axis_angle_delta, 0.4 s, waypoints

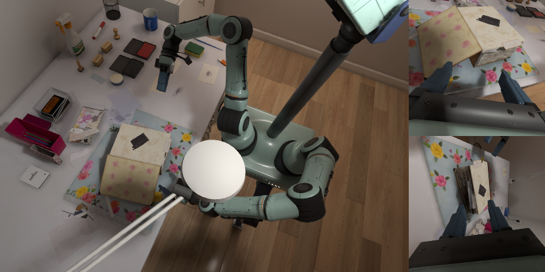R -109 -498 193, 83 14 -54, 54 9 84, 44. L 200 -309 93, -32 -78 -54, -94 35 6, 94. Camera 525 -157 1104, -48 -9 -87, -36 93 10

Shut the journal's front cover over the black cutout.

right position: 0.0 0.0 0.0
left position: -0.5 -1.0 -3.9; rotation: 0.12 -0.07 0.99 0.2; gripper: 6.1
